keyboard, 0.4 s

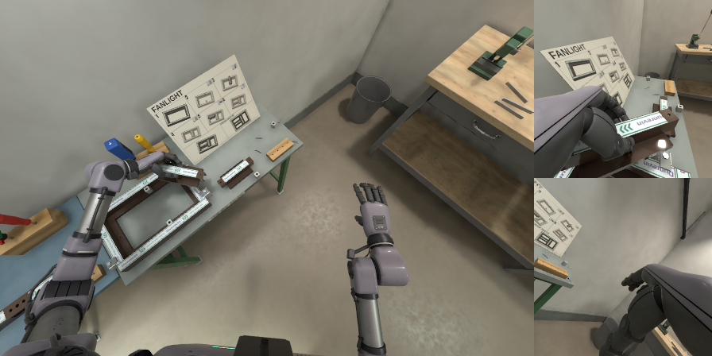R 310 648 163, 10 79 61, -8 -60 80, 96, tips 15 -12 123, 26 105 124, 5 106 125, -16 106 122, -40 102 103. L -343 686 296, 54 83 -12, -22 0 -97, 24, tips 15 -28 124, 22 -67 125, 5 -67 125, -13 -67 122, -32 -66 109. Base. Camera 845, 0 93 36, 100 0 0

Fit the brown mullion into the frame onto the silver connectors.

L> a61 f17 s59 e20 x15
